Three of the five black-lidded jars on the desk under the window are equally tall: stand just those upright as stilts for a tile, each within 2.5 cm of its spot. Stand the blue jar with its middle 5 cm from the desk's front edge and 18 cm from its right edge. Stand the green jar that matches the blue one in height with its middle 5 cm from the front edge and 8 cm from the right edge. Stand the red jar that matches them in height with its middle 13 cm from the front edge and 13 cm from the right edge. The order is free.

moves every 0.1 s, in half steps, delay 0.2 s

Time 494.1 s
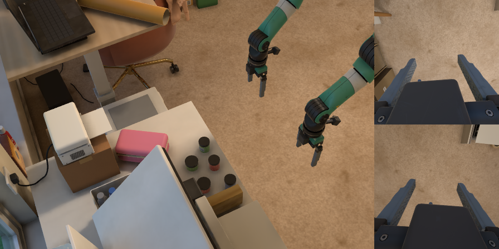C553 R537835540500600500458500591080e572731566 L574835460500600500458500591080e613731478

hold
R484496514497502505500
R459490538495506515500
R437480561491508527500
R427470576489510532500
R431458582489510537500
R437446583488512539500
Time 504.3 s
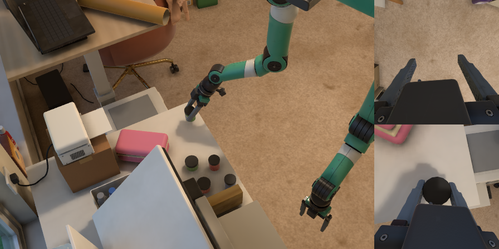C553 R466867536448585491484501599045e550784531 L580887420500600500429500570080e611783451

R497532506
R500522500
hold
hold
hold
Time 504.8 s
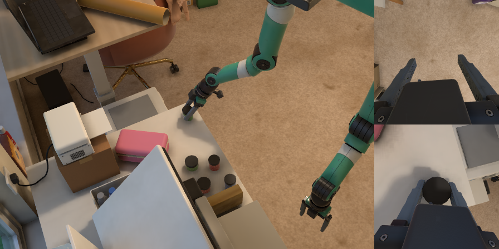C553 R463875541448585495491500600045e542784533 L580887420500600500429500570080e611783451

R503504500500500500519
hold
hold
hold
R503496500499500499516
R516476499
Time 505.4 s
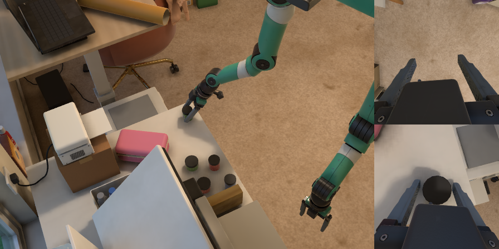C553 R463875541447585495491500600062e541784533 L580887420500600500429500570080e611783451

R531452501
R550430494500498500500
R560420482501496501500
R562436449500488500500
R560462415500482500500
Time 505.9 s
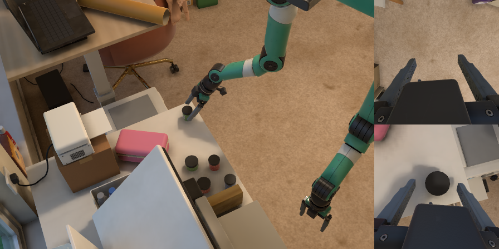C553 R467870541448585495491501600080e551784531 L580887420500600500429500570080e611783451

R552486392499478501500
R550498384499476501500
R547504381499474501500
R548506380499474501500
R547506378497474500500
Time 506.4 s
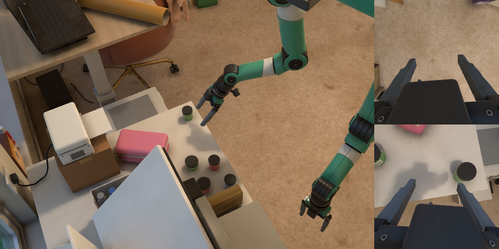C553 R481860524449585489479500598080e568782531 L580887420500600500429500570080e611783451

R550506378497474500500
R547506378497474500500
R547508381497474500500
R538516392499478499500
R526522409499482499500
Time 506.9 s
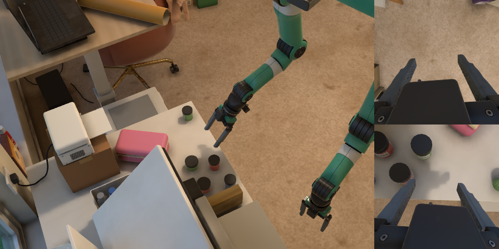C553 R491861497451585480461499592080e565782543 L580887420500600500429500570080e611783451

R514518442499488499500
hold
hold
hold
R500500497
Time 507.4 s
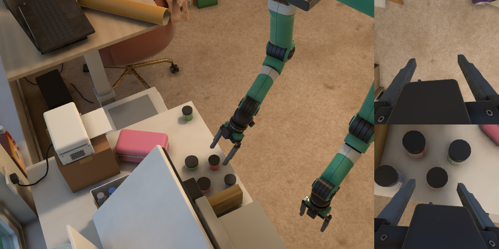C553 R497864480454585474450500587080e556783540 L580887420500600500429500570080e611783451

hold
R497506497
R479532490
R461560482
R459560481
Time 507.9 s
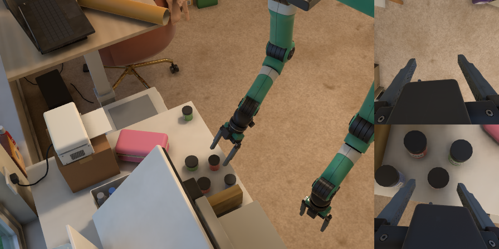C553 R497865480454585473450500586080e556783540 L580887420500600500429500570080e611783451

R472542485
R489520494
hold
R500502500
R500500500500500500460
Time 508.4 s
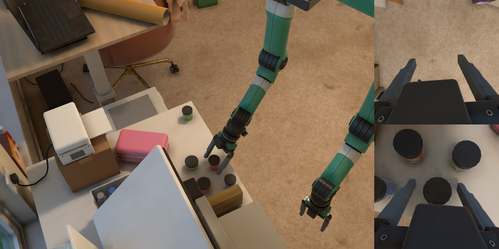C553 R490875477454585473450500586080e549784530 L580887420500600500429500570080e611783451

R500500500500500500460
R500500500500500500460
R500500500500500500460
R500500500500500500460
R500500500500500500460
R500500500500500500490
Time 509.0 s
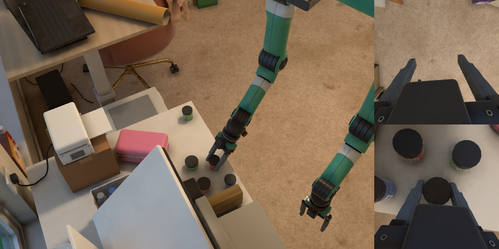C553 R490875477454585473450500586045e549784530 L580887420500600500429500570080e611783451

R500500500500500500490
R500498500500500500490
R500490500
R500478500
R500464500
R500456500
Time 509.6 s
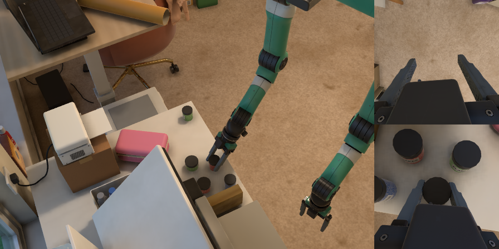C553 R490875477454585473450500586045e549784530 L580887420500600500429500570080e611783451

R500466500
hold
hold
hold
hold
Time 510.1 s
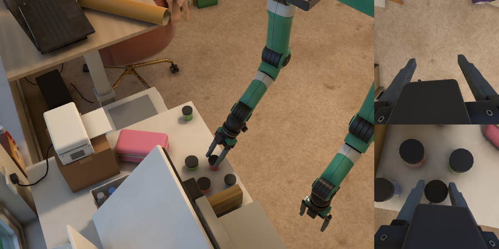C553 R490868477455585473450500586046e552784534 L580887420500600500429500570080e611783451

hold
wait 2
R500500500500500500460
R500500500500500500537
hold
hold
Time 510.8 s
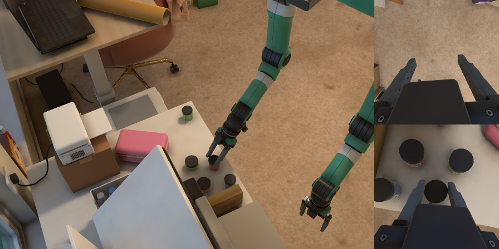C553 R490868477454585473450500586043e552784534 L580887420500600500429500570080e611783451

hold
hold
hold
R501512501
R506534503
R504546502
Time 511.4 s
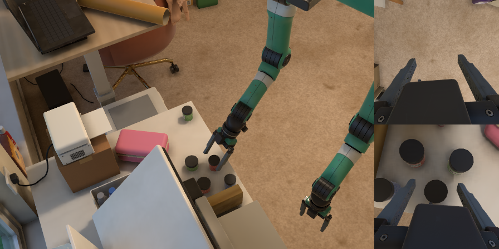C553 R490868477454585473450500586080e552784534 L580887420500600500429500570080e611783451

R499538499499500501500
R494522497
R496510498
hold
hold
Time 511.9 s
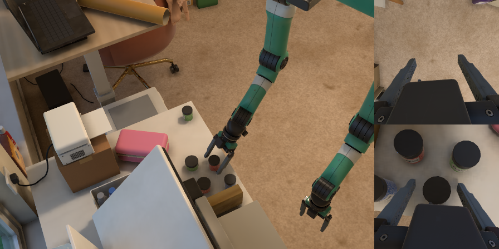C553 R490875477454584473450500586080e549784530 L580887420500600500429500570080e611783451

R500500500500500500460
R500500500500500500460
R500500500500500500460
R500500500501500499460
R500500500501500499460
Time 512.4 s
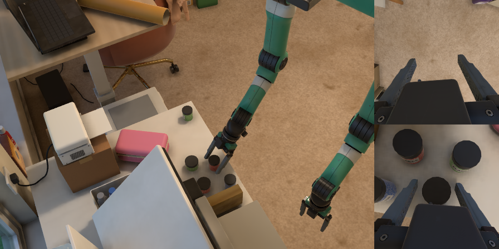C553 R490875477454584473450500586065e549784530 L580887420500600500429500570080e611783451

R500500500500500500490
R500494500500500500490
R500484500500500500490
R500470500
R501460501
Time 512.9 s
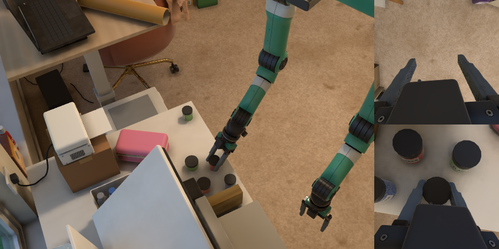C553 R490875477454585473450500586043e549784530 L580887420500600500429500570080e611783451

R500462500
R500476500
hold
hold
hold
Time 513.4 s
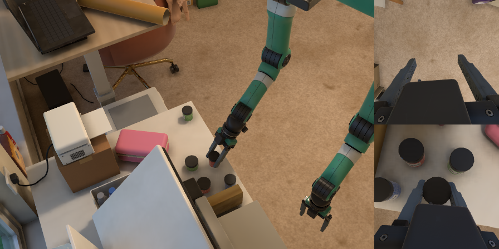C553 R490868477454585473450500586043e552784534 L580887420500600500429500570080e611783451

hold
R491480511
R477462525500502500500
R455462551500506500500
R435476571501510501500
R424490586501510501500
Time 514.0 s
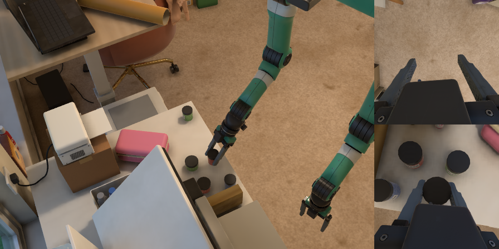C553 R489865479454585473450500586043e553784535 L580887420500600500429500570080e611783451

R420496590500512503500
R420498590501512501500
R419500591501512501500
R419500591503512500500
R419502591501512501500
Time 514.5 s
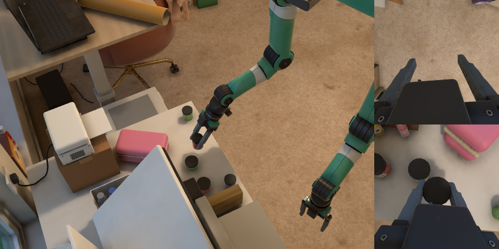C553 R473862496452585476456501590043e553784532 L580887420500600500429500570080e611783451

R420508590501510501500
R426520584503510500500
R446540562503508500500
R469556537
R490556515
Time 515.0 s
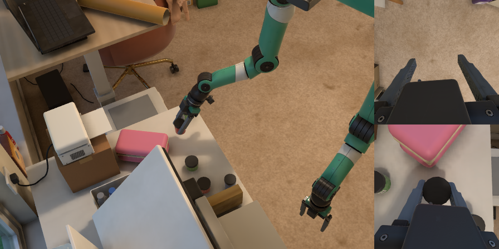C553 R455863516450584480463501593043e540783531 L580887420500600500429500570080e611783451

R497548506
R499532501
R500522500
hold
hold
